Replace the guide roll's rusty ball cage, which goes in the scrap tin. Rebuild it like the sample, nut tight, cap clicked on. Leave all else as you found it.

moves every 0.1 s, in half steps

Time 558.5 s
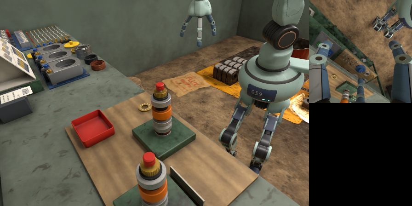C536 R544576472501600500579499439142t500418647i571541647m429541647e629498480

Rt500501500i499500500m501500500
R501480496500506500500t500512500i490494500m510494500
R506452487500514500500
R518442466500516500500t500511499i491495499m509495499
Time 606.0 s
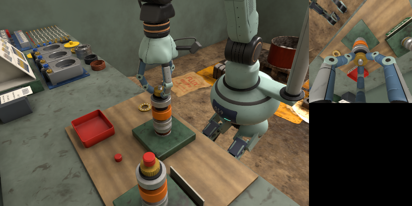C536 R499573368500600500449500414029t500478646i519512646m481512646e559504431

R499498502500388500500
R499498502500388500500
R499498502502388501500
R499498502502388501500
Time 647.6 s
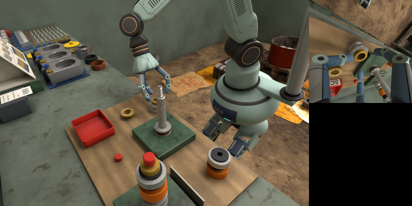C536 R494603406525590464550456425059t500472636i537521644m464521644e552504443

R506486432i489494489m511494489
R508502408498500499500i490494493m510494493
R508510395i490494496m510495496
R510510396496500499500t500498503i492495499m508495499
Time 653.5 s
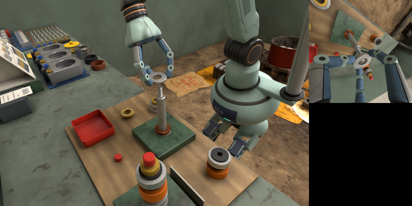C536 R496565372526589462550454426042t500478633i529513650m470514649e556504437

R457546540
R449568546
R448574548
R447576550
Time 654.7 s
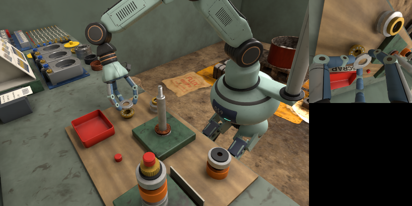C536 R466607399526589462550453427042t500478633i529513650m470514649e529520439

hold
R500500500
hold
hold
R500512500
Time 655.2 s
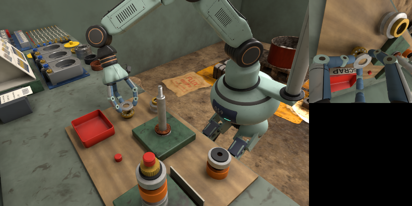C536 R466609399526589462550454427042t500478633i529513650m470514649e528520439

R499526502
R499526502
R500516500
R500508500
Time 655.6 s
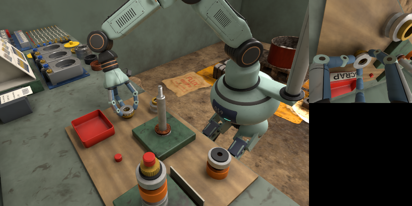C536 R466613400526589462550454427042t500478633i529513650m470514649e527521439

hold
hold
Rt500501500i514508500m486508500
Rt500501500i518511500m481511500
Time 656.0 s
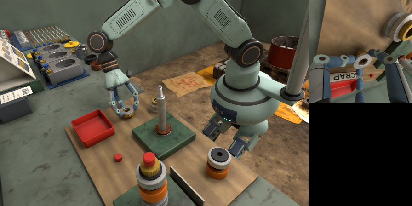C536 R466614400526589462550454427047t500478633i532516650m466517650e527522439

Rt500500499i519511500m480511500
Rt500499500i513507499m487507499
Ri502502499m500501499
Ri497500498m506499498
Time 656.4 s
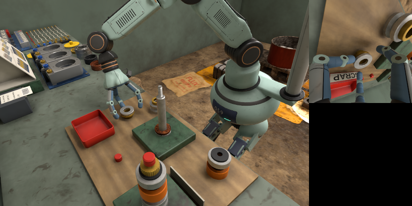C536 R466614400526589462550454427071t500478633i547525649m451525649e527522439

Ri495499498
Ri497500498m504500498
hold
hold
R499484504
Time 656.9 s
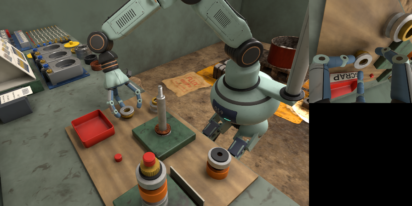C536 R466614400526589462550454427064t500477633i542524647m458524647e527522439

R496466507
R496450505
R497444501
R500462500
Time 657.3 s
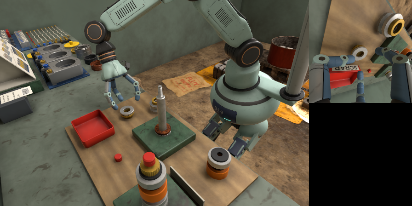C536 R465606401526589462550454427064t500477633i542524647m457524647e529519440

hold
hold
hold
R524500479t500494503i490494492m510494492
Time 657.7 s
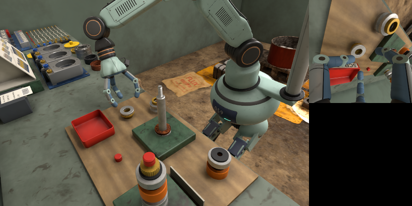C536 R465603401526589462550454427064t500477633i542524647m457524647e530519440

R549500455t500495500
R564498441t500496499i489494489m511494490
R569498439i489494491m511494491
R569498439i490495494m510494494
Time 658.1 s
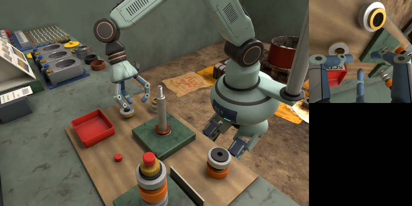C536 R476603391526589462550454427050t500473633i531517637m469518638e538513437

R569496439i491495497m509495497
R569498439t500496505i494497499m506497499
R565502444t500489507i495497499m505497499
R545512460t500495504i496498498m504498498
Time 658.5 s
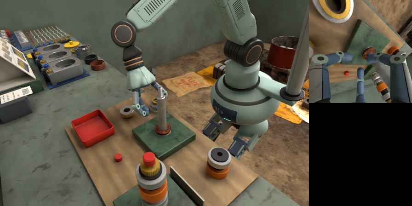C536 R492602376526589462550454426037t500468637i520512633m480512633e546509434

R527524477t500511492i485491490m515491490
R512520489t500512494i498499500m502499500
Rt500511496
hold
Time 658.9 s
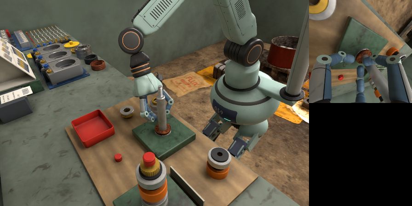C536 R496606373526589462550454427021t500477632i514508630m486508631e547509433

Rt500501500i502501501m498501501
Rt500508495i489493493m511493493
Rt500503498i496498498m504498498
Rt500500501i503502502m498502502
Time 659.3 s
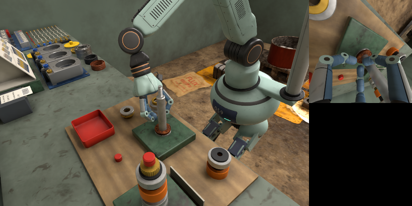C536 R496606373526589462550454427011t500483630i510506628m490506628e547509433

Rt500497503i507504504m493504504
hold
hold
Ri501501506m499501506
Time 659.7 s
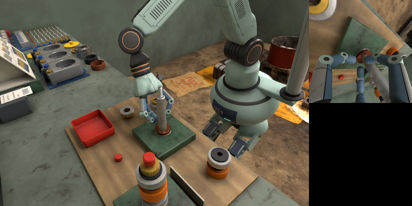C536 R496606373526589462550454427023t500480633i517510632m483510632e547509433

Ri515509508m485509508
Ri516509508m484509508
Ri517510507m483510507
Ri512507505m488507505
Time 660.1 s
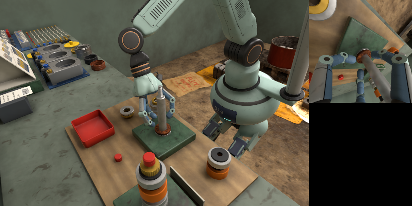C536 R496606373526589462550454427049t500480633i533519642m467519643e547509433

Ri510505505m490506505
Ri507504503m493504503
hold
hold
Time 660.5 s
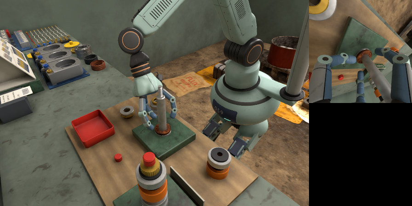C536 R496606373526589462550454427061t500480633i541524646m458524646e547509433

R506512489
R513524479
R513530481
R508526488
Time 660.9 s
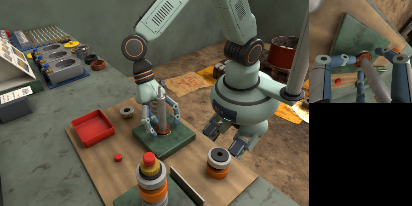C536 R498611370526589462550454427062t500480633i542524646m458524646e546510431

R504514495
R503504499
hold
hold
Ri491495500m509495500
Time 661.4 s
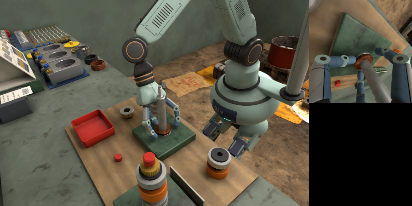C536 R498612370526589462550454427062t500480633i542524646m458524646e546510431

Ri485492501m515491501
Ri485492501m515491501
Ri486492500m514492500
Ri490494499m515492498
Ri484490497m517491497
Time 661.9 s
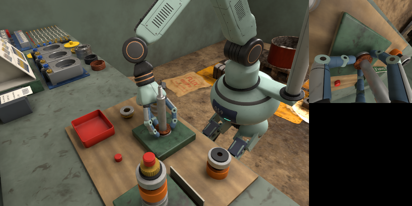C536 R498611369526589462550454427044t500479633i529517648m470517648e546510431

Ri483491497
hold
Ri484493496
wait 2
R498470499
R498434499
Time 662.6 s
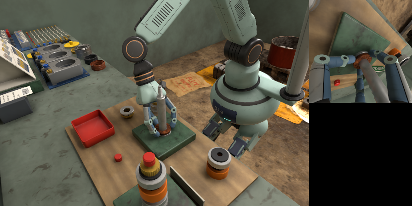C536 R498609369526588462550453427042t500478634i529514650m470515650e546510431

R500406500
R500394500
R500392500
R500394500
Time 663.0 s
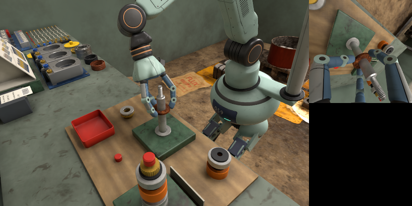C536 R498588369526589462550454427043t500477634i529513650m470515650e553505435

R500392500
R498398499
R491418503500502500500
R477442505502506501500
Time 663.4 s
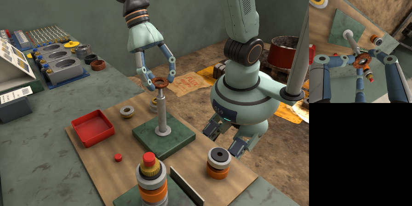C536 R498566370525589462550455426043t500477634i529513650m470514650e556503437

R457488509506512502500
R437526512508516503500
R423550514509518503500
R418558519511520504500
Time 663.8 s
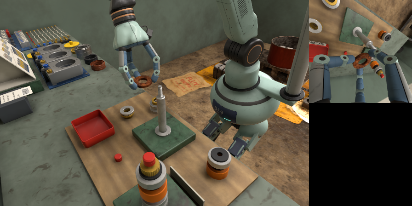C536 R487568372521591464543459420043t500477634i529513650m470514650e549507435

R418562519511522504500
R418562519511522506500
R418562517511522506500
R418562519511522506500
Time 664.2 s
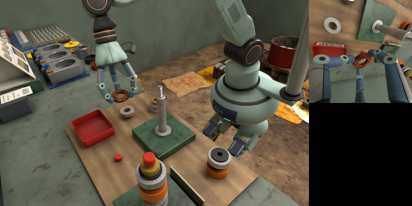C536 R469581376513594470531467411043t500477634i529513650m470514650e538515431

R416564518511522506500
R416562518511522506500
R418560519513522506500
R425558517511520506500
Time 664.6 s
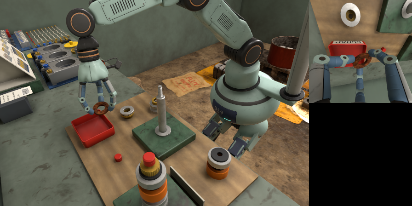C536 R449596381505597477515477404043t500477634i529513650m470514650e525526429

R446552511507514504500
R469542504504508501500
R489522502
R497508501
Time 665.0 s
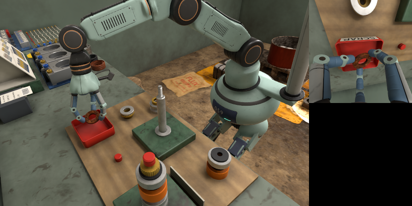C536 R441605383502598481508481402043t500477634i529513650m470514650e519535427

R500498500501500503500
hold
hold
hold
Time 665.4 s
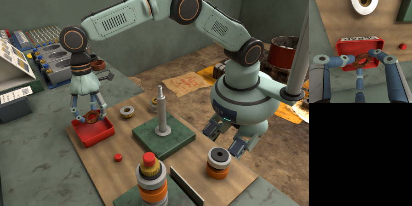C536 R440605383501598481508481402043t500477634i529513650m470514650e519534427

R508512488
R513526479498498499500
R510538482
R502544494
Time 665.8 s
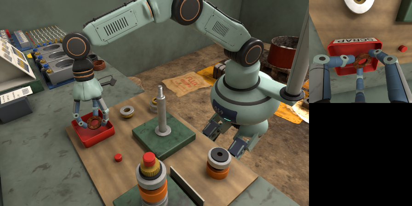C536 R442609380502598481509481402043t500477634i529513650m470514650e520534426

R500536500
R500524500
R500512500
hold
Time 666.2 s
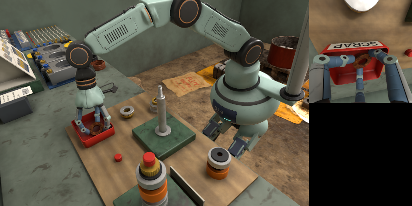C536 R442616380502598481509481402043t500477634i529513650m470514650e519536425

hold
hold
R500500500t500501500i506503500m497502500
Rt500501500i509505500m495503500
Rt500500499i511506500m494503500
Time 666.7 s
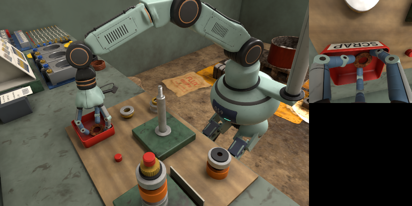C536 R442616380502598481509481402048t500478634i534516650m467516650e519536425

Rt500499500i506504500m496502500
Rt500499500i499501498m500501498
Ri495500498m502501498
hold
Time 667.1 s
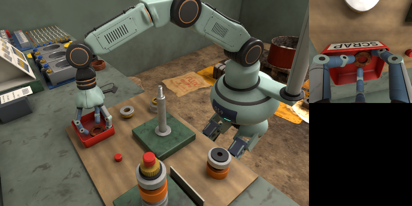C536 R442616380502598481509481402051t500477634i535518648m466518648e519536425

Ri497500498m501501498
hold
hold
R500476500
R500454500
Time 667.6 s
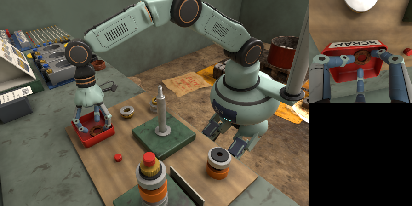C536 R442613380502598481509481402049t500477634i532518646m467518646e519535425

R500446500
R500454500
R500472500
hold
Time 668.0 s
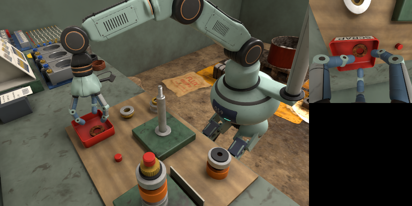C536 R442605380502598481509481402049t500477634i532518646m467518646e520534426

hold
hold
R508490509494490498500t500494502i495498486m505498486
R519480519489478496500t500495499
R533490532487472496500i496498488m505497488
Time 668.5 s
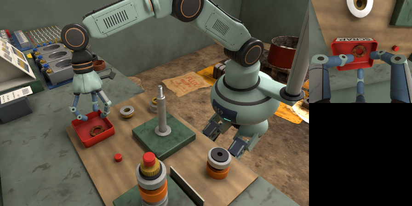C536 R443604381503598478514478403045t500474635i529516640m471517640e521531428

R544508540485472493500i493496496m507496496
R550518546485472493500t500500499i494496499m509495499
R550520546485472493500t500501499i494496500m505497500
R550520546485472493500t500505500i496497500m505497500
